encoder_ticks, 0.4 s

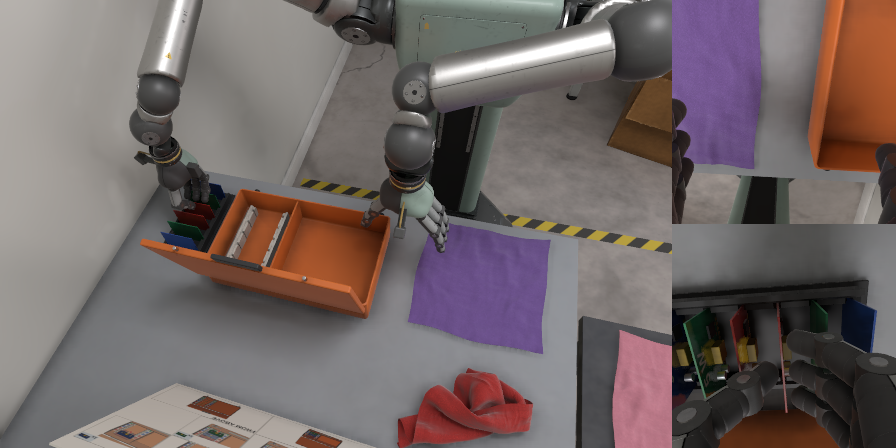R joints -26 132 -4 97 -48 31 -62, 469 -547 77, 1 -1 -100, -100 -1 -1, 6, tips 0 -13 144, 23 11 147, 0 11 147, -23 11 147. L joints 124 2 -108 93 -71 33 -89, 483 -50 155, 0 0 -100, 0 -100 0, 126, tips 0 76 145, 23 -74 147, 0 -74 147, -23 -74 147. Torso joints 592. Base. Camera 959 26 896, -51 -23 -83, -29 95 -9
1751,3548,1999,3157,1500,2404,1342,6,0,-13,144,23,11,147,0,11,147,-23,11,147,3459,2072,814,3105,1239,2424,1032,126,0,76,145,23,-74,147,0,-74,147,-23,-74,147,592,0,0,2048

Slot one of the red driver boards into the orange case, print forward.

1742,3543,2001,3159,1506,2393,1345,7,0,-13,145,23,12,147,0,12,147,-23,12,147,3459,2072,814,3105,1239,2424,1032,126,0,76,145,23,-74,147,0,-74,147,-23,-74,147,592,0,0,2048
